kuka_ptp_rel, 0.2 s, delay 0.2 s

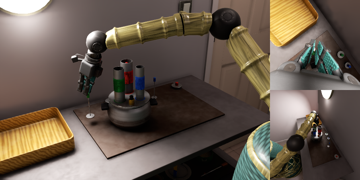R joints 132 8 56 77 127 60 31, 864 129 186, 33 15 -93, 41 -91 0, 11. Torso joints 403. Base. Camera -68 653 702, 67 -59 -45, -66 -75 -2

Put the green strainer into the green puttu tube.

PTP_REL {A1 1.32, A2 -0.60, A3 0.69, A4 -4.64, A5 2.65, A6 5.30, A7 -1.75}
GRIP(0.0)
